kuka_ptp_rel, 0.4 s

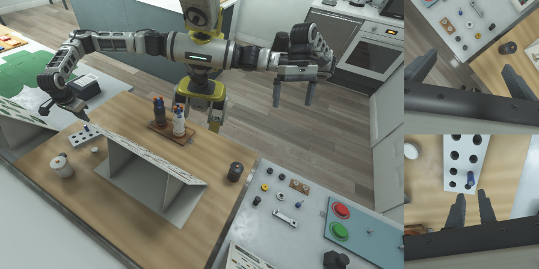R joints 97 72 -98 88 97 -97 -151, 408 -429 90, -17 4 -98, -22 -98 0, 22. L joints 134 85 -89 127 -85 110 -121, 337 373 304, 45 16 -88, 34 -94 0, 110. Torso joints 379. Base. Camera 901 140 704, -65 -7 -75, -19 98 7

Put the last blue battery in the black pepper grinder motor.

R: PTP_REL {A1 -0.37, A2 0.11, A3 -0.13, A4 -0.23, A5 -0.13, A6 0.45, A7 -0.37}
L: PTP_REL {A1 0.00, A2 -0.08, A3 -0.01, A4 0.00, A5 0.01, A6 0.01, A7 0.07}
